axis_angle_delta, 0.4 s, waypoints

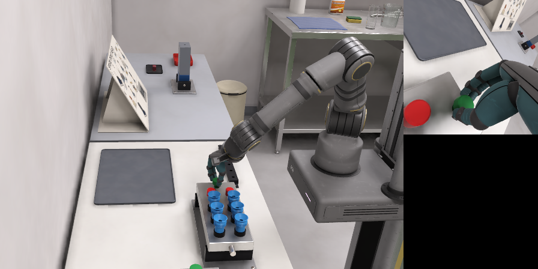R 435 59 100, 0 0 -100, 33 -94 0, 18, tips 14 22 104, 20 51 104, 6 54 105. Base. Camera 654 1179 812, -13 -88 -45, -99 12 5

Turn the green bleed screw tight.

position: -0.2 -0.2 -0.2; rotation: 0.00 0.01 -1.00 58.3; gripper: 0.3; thumb: 0.0 3.2 -1.4; index: -0.2 -1.2 -0.5; middle: -0.1 -1.4 -0.6
base: 0.0 0.0 0.0
